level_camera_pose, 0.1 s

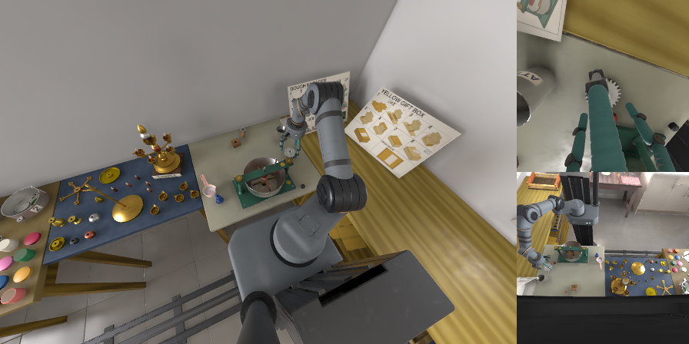R 190 786 646, 0 100 0, 99 0 -12, 94. Base. Head -22 58. Camera 822, 0 85 53, 100 0 0
R547696412500600500599500488094 B500500500 E500500

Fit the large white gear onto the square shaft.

R548700411500600501599500488094 E501499
